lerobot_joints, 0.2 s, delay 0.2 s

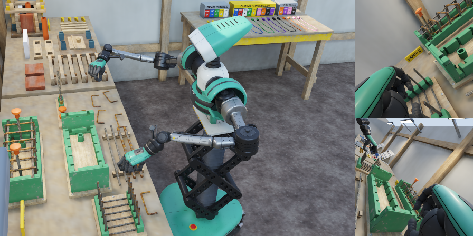R joints 48 54 -23 73 122 -72 -67, 577 -301 240, 26 51 -82, 37 73 57, 9, tips 18 30 106, 18 64 108, 6 43 74, -10 40 66, -21 39 60. L joints 78 91 -79 119 53 -45 47, 503 381 174, 19 2 -98, -98 -6 -19, 15, tips 17 -25 106, 17 -68 108, 6 -44 74, -10 -40 66, -21 -39 59. Torso joints 268. Base. Camera 696 1618 1284, -25 -80 -55, -97 25 7
{"right_j1.pos": 48.5, "right_j2.pos": 53.9, "right_j3.pos": -22.5, "right_j4.pos": 72.5, "right_j5.pos": 121.8, "right_j6.pos": -71.9, "right_j7.pos": -67.4, "right_grip.pos": 10, "right_thumb_x.pos": 17.6, "right_thumb_y.pos": 29.5, "right_thumb_z.pos": 106.3, "right_index_x.pos": 17.7, "right_index_y.pos": 64.4, "right_index_z.pos": 107.7, "right_middle_x.pos": 6.4, "right_middle_y.pos": 43.3, "right_middle_z.pos": 74.1, "right_ring_x.pos": -9.7, "right_ring_y.pos": 40.2, "right_ring_z.pos": 66.3, "right_little_x.pos": -21.1, "right_little_y.pos": 39.3, "right_little_z.pos": 59.8, "left_j1.pos": 77.6, "left_j2.pos": 91.4, "left_j3.pos": -79.3, "left_j4.pos": 119.2, "left_j5.pos": 53.4, "left_j6.pos": -45.2, "left_j7.pos": 47.0, "left_grip.pos": 16, "left_thumb_x.pos": 17.4, "left_thumb_y.pos": -25.5, "left_thumb_z.pos": 106.2, "left_index_x.pos": 17.4, "left_index_y.pos": -68.3, "left_index_z.pos": 107.6, "left_middle_x.pos": 6.2, "left_middle_y.pos": -43.6, "left_middle_z.pos": 74.0, "left_ring_x.pos": -10.0, "left_ring_y.pos": -40.0, "left_ring_z.pos": 66.2, "left_little_x.pos": -21.5, "left_little_y.pos": -39.2, "left_little_z.pos": 59.3, "t1.pos": 267.6, "forward.pos": 0.0, "left.pos": 0.0, "turn_left.pos": 0.0}

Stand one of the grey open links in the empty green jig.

{"right_j1.pos": 48.5, "right_j2.pos": 53.9, "right_j3.pos": -22.5, "right_j4.pos": 72.5, "right_j5.pos": 121.8, "right_j6.pos": -72.0, "right_j7.pos": -67.5, "right_grip.pos": 10, "right_thumb_x.pos": 17.6, "right_thumb_y.pos": 29.7, "right_thumb_z.pos": 106.1, "right_index_x.pos": 17.8, "right_index_y.pos": 64.4, "right_index_z.pos": 107.2, "right_middle_x.pos": 6.3, "right_middle_y.pos": 43.2, "right_middle_z.pos": 74.1, "right_ring_x.pos": -9.7, "right_ring_y.pos": 40.2, "right_ring_z.pos": 66.4, "right_little_x.pos": -20.9, "right_little_y.pos": 39.4, "right_little_z.pos": 59.8, "left_j1.pos": 75.2, "left_j2.pos": 90.6, "left_j3.pos": -80.8, "left_j4.pos": 118.3, "left_j5.pos": 49.4, "left_j6.pos": -42.6, "left_j7.pos": 50.0, "left_grip.pos": 16, "left_thumb_x.pos": 17.1, "left_thumb_y.pos": -26.1, "left_thumb_z.pos": 105.7, "left_index_x.pos": 17.3, "left_index_y.pos": -68.4, "left_index_z.pos": 107.6, "left_middle_x.pos": 6.2, "left_middle_y.pos": -43.1, "left_middle_z.pos": 73.8, "left_ring_x.pos": -10.0, "left_ring_y.pos": -40.4, "left_ring_z.pos": 65.7, "left_little_x.pos": -21.5, "left_little_y.pos": -38.5, "left_little_z.pos": 59.5, "t1.pos": 267.7, "forward.pos": 0.0, "left.pos": 0.0, "turn_left.pos": 0.0}
